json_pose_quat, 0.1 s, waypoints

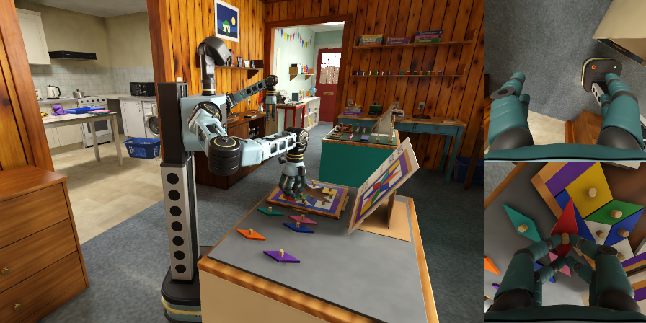R 411 -284 80, -1 0 -100, 85 52 -1, 7, tips 19 -12 130, 19 11 131, -19 7 128, -19 -6 128. L 355 450 261, 0 0 -100, 0 -100 0, 112, tips 19 66 131, 19 -66 131, -19 -66 131, -19 66 131. Base. Camera 274 -1193 504, -6 95 -31, 100 6 0
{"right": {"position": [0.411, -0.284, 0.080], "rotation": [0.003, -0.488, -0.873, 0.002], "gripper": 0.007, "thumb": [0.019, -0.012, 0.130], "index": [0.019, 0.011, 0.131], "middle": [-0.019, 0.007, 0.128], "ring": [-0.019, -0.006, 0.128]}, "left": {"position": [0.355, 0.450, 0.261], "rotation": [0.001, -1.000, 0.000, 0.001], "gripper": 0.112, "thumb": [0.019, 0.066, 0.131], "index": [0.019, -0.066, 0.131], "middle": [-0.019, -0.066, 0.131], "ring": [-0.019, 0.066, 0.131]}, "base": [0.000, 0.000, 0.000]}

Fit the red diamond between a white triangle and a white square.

{"right": {"position": [0.455, -0.207, 0.081], "rotation": [0.000, -0.569, -0.822, -0.001], "gripper": 0.000, "thumb": [0.019, -0.004, 0.127], "index": [0.019, -0.001, 0.126], "middle": [-0.019, 0.002, 0.125], "ring": [-0.019, -0.001, 0.126]}, "left": {"position": [0.355, 0.450, 0.260], "rotation": [0.000, -1.000, 0.000, 0.001]}, "base": [0.000, 0.000, -0.001]}
